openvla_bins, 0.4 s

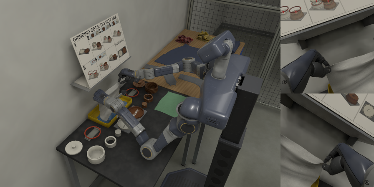R -147 -90 1649, -58 55 61, -71 -70 -5, 0, tips 15 31 124, 18 46 124, 7 44 67, -10 42 60, -21 41 54. L -257 24 1504, -27 21 94, 71 70 5, 0, tips 15 -41 125, 16 -53 126, 6 -45 63, -10 -43 56, -22 -42 51. Base. Camera 1170, 1 -78 -63

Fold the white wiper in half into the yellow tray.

116 133 140 125 129 126 0 128 128 128 128 128 128 128 128 128 128 128 128 128 128 128 117 134 141 126 130 126 0 128 128 128 128 128 128 128 128 128 128 128 128 128 128 128 128 128 128
